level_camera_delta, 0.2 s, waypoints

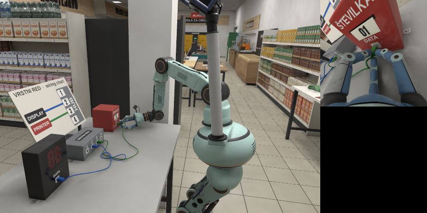R -244 557 1438, -95 22 -23, 9 88 46, 12, tips 0 -14 147, 11 6 147, -13 8 147. Base. Camera 599, 1 29 96, 100 -2 0

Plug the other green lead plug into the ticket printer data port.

R500500498500501501488t500506500i496498500m500499500 B500500500
